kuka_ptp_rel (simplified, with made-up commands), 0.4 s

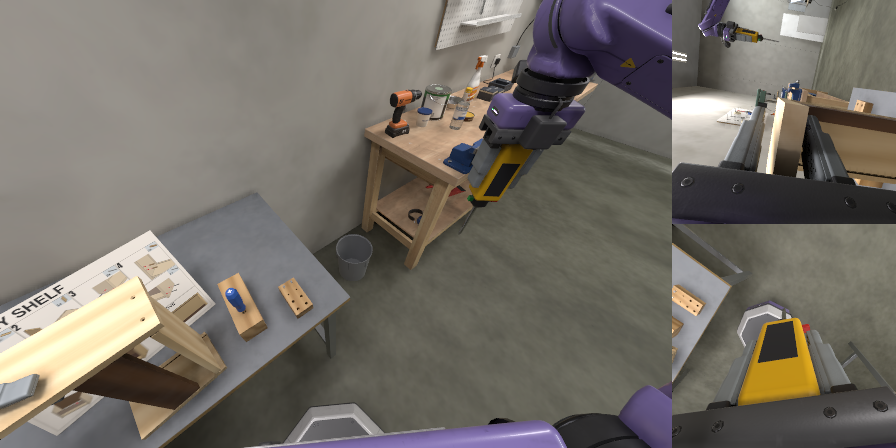R joints 149 57 62 99 -4 -138 -81, 432 -291 520, 1 0 -100, -12 -99 0, 46. L joints 97 140 67 111 127 118 126, 216 426 335, 35 -94 1, 1 0 -100, 39. Torso joints 827. Base. Camera 129 -6 761, 67 -5 -74, -8 -100 0

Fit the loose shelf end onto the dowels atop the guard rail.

R: GRIP(36.2)
L: PTP_REL {A1 -0.85, A2 -2.76, A3 1.17, A4 -9.50, A5 -5.14, A6 11.12, A7 -8.11}
